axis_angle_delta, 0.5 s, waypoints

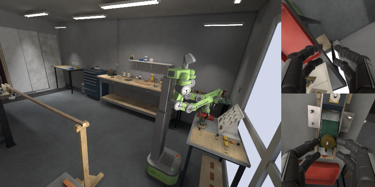R 334 161 61, -2 13 -99, -99 -17 0, 37, tips 18 -27 147, 18 27 146, -18 27 147, -18 -27 146. L 441 476 97, 0 0 -100, 54 84 0, 26, tips 18 21 146, 18 -21 147, -18 -21 147, -18 21 147. Base. Camera 278 -1432 766, -44 84 -32, 87 49 8

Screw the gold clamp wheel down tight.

right position: -1.3 -1.2 0.1; rotation: 0.01 0.01 1.00 65.7; gripper: 3.8; index: 0.0 0.0 0.0; middle: 0.0 0.0 -0.1; ring: 0.0 0.0 0.0
left position: 0.0 0.0 0.0; rotation: 0.09 0.03 1.00 0.5; gripper: 2.6; thumb: 0.0 0.0 0.1; index: 0.0 0.0 0.0; middle: 0.0 0.0 0.0; ring: 0.0 0.0 0.0
base: 0.0 0.0 0.0
